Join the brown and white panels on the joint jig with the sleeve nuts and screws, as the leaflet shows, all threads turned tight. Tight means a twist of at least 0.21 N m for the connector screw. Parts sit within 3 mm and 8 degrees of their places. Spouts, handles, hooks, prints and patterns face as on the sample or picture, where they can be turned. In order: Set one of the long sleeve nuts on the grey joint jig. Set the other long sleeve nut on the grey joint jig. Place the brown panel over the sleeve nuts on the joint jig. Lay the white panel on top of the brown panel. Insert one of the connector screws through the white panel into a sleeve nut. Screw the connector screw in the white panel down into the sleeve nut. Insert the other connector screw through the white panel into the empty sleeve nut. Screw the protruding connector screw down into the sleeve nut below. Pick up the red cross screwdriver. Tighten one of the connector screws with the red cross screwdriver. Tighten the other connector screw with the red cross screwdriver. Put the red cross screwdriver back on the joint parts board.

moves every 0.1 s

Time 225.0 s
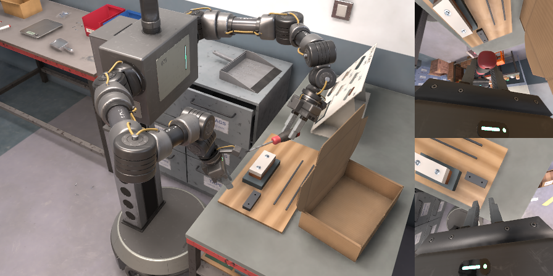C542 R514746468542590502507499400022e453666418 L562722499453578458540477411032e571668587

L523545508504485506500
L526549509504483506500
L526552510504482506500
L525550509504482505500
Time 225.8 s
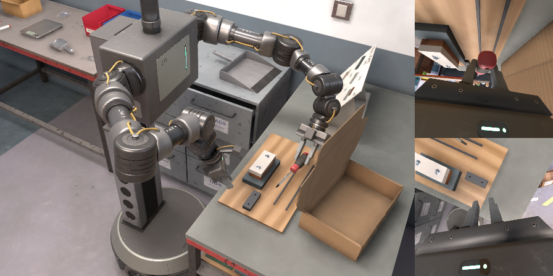C542 R514746468542591502507499400022e453666418 L581760506462576448577494436032e572694593

L509537503503489503500
L505527501502493503500
L502518500
L501513500
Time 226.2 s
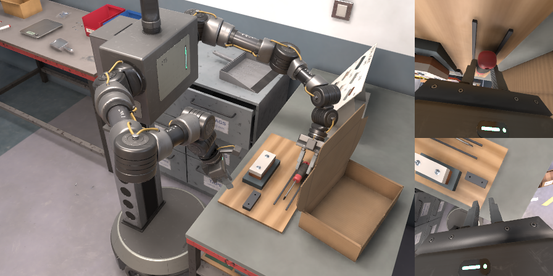C542 R514746468542591502507499400022e453666418 L584772507465576446583500445032e571701591

L501507500
hold
hold
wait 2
L499499500500500500514
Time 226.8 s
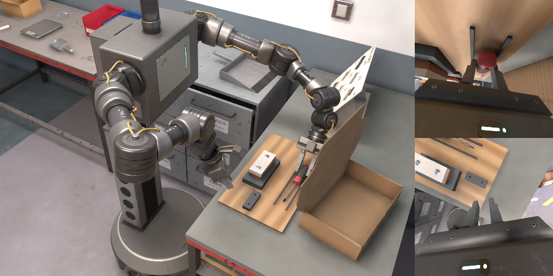C542 R514746468542591502507499400022e453666418 L584774507465576446583499445032e570702591

hold
hold
hold
hold
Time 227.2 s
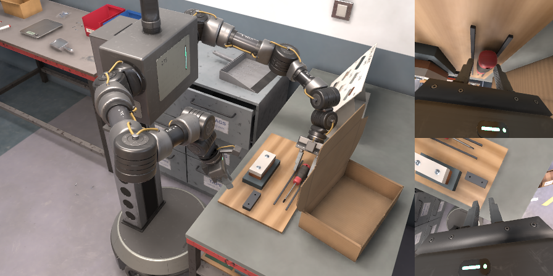C542 R514746468542591502507499400022e453666418 L584774506465576446583499445046e570702591

L500495500
L500489501
L500476501
L498467504
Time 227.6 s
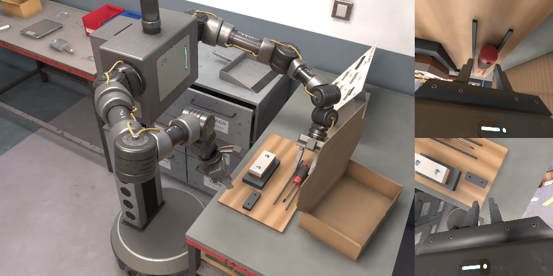C542 R514746468542591502507499400022e453666418 L584770507465576446583500445046e571700592

L495459512
L491459523
L488459532e511485549
L486462536e509485550
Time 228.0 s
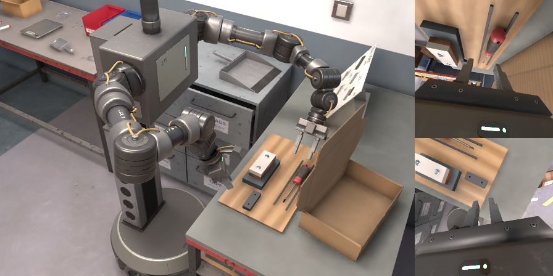C542 R514746468542591502507499400022e453666418 L581755514465577446584499445046e575694605

L486466535
L488471530
L491479521
L494486513
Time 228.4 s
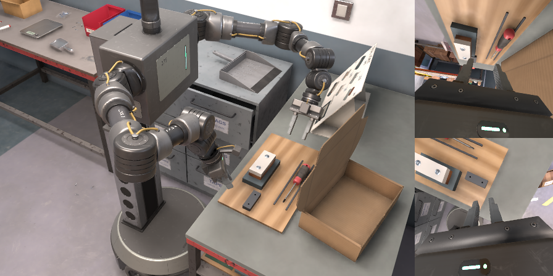C542 R514746468542591502507499400022e453666418 L577743525465577446584499445046e577690620

L497494507
L499498503500500500500
L499500500
hold
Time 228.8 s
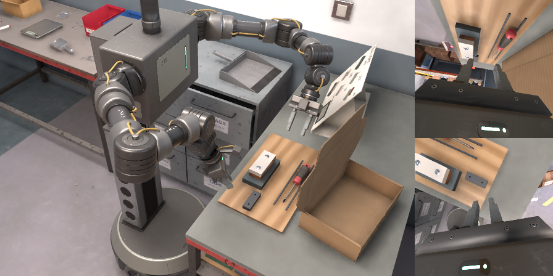C542 R514746468542591502507499400022e453666418 L576742527465577446583499445046e577689622

hold
hold
hold
hold
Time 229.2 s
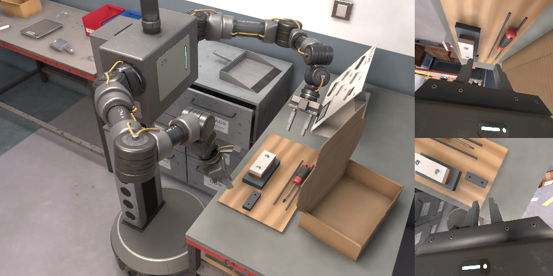C542 R514746468542591502507499400022e453666418 L576742527465577446583499445046e577689622

hold
hold
hold
hold
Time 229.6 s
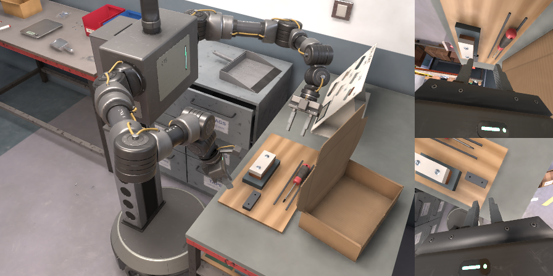C542 R514746468542591502507499400022e453666418 L576742527465577446583499445046e577689622

done
